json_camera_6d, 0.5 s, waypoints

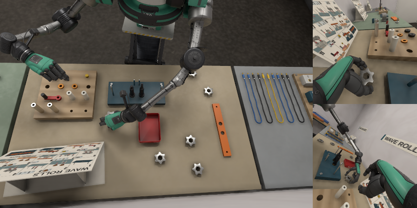R -401 -113 783, 37 57 73, 81 18 -55, 19, tips 15 23 124, 15 71 126, 6 43 74, -10 40 66, -22 39 60. L -236 64 939, -32 -3 95, 86 -44 27, 60, tips 15 -10 125, 24 -84 126, 6 -84 125, -10 -40 66, -21 -39 60. Base. Camera 924, 9 -40 -91
{"right": {"position": [-0.401, -0.113, 0.783], "rotation": [0.447, -0.802, 0.395, 0.814, 0.181, -0.552], "gripper": 0.019, "thumb": [0.015, 0.023, 0.124], "index": [0.015, 0.071, 0.126], "middle": [0.006, 0.043, 0.074], "ring": [-0.010, 0.040, 0.066], "little": [-0.022, 0.039, 0.060]}, "left": {"position": [-0.236, 0.064, 0.939], "rotation": [-0.408, -0.898, -0.164, 0.857, -0.439, 0.271], "gripper": 0.060, "thumb": [0.015, -0.010, 0.125], "index": [0.024, -0.084, 0.126], "middle": [0.006, -0.084, 0.125], "ring": [-0.010, -0.040, 0.066], "little": [-0.021, -0.039, 0.060]}, "base": [0.000, 0.000, 0.000]}

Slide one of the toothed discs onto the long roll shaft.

{"right": {"position": [-0.400, -0.114, 0.783], "rotation": [0.447, -0.802, 0.395, 0.814, 0.181, -0.552], "gripper": 0.019, "thumb": [0.015, 0.022, 0.124], "index": [0.014, 0.071, 0.126], "middle": [0.006, 0.043, 0.074], "ring": [-0.010, 0.041, 0.065], "little": [-0.021, 0.039, 0.059]}, "left": {"position": [-0.236, 0.065, 0.939], "rotation": [-0.404, -0.900, -0.161, 0.855, -0.434, 0.283], "gripper": 0.043, "thumb": [0.015, -0.018, 0.125], "index": [0.024, -0.075, 0.126], "middle": [0.006, -0.075, 0.125], "ring": [-0.010, -0.040, 0.066], "little": [-0.021, -0.039, 0.059]}, "base": [0.000, 0.000, -0.001]}
